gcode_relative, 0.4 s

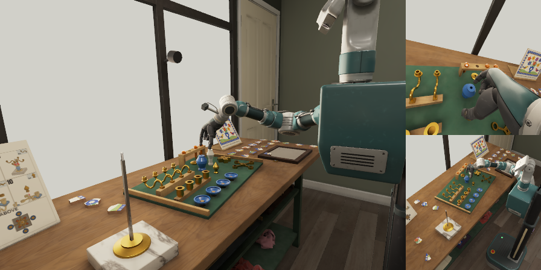R 629 -138 153, 11 24 -97, 90 -45 -1, 49, tips 15 3 124, 15 90 125, 6 44 75, -10 40 66, -21 39 60. Base. Camera 21 691 399, 59 -79 -19, -81 -59 -4

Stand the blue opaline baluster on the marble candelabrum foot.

G91 G1 X34.8 Y-22.3 Z-29.9 A5.6 B-3.0 C-11.2 S49.0
